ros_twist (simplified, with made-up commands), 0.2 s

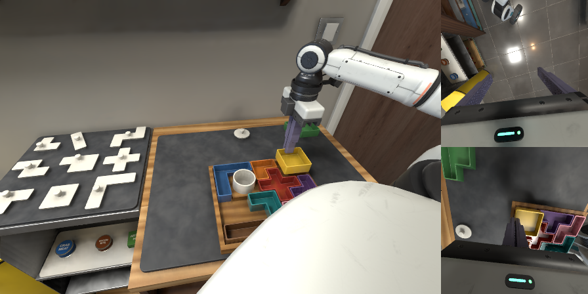R 287 -540 89, 0 0 -100, -78 63 0, 2. L 323 416 127, 0 0 -100, -68 73 0, 128. Base. Head -48 40. Camera 127 -63 478, 52 -57 -64, -74 -67 0

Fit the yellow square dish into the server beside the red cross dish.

right_twist: {linear: {x: 0.002, y: 0.000, z: -0.032}, angular: {x: 0.00, y: 0.00, z: 0.00}}
right_gripper: {position: 0.000}
left_twist: {linear: {x: 0.000, y: 0.000, z: 0.000}, angular: {x: 0.00, y: 0.00, z: 0.00}}
left_gripper: {position: 0.128}
cmd_vel: {linear: {x: 0.000, y: 0.000}, angular: {z: 0.00}}
head: {pan: 0.00, tilt: 0.00}
